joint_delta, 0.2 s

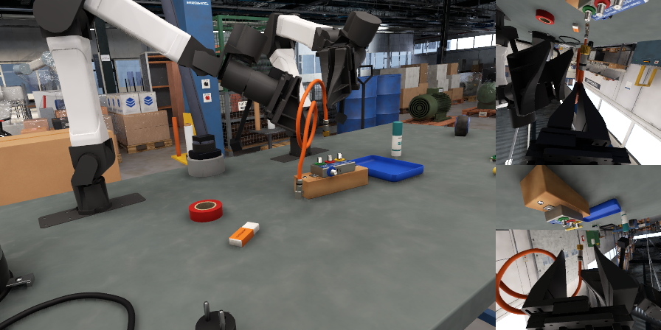R joints 62 -1 125 -6 96 3, 285 85 126, 51 72 -47, -82 57 -1, 52. L joints 9 -28 138 14 33 -29, 316 127 178, 31 -90 -30, 94 33 0, 6. Camera 763 -390 241, -79 55 -26, 58 81 -7

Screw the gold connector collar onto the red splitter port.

L500500500500500500494
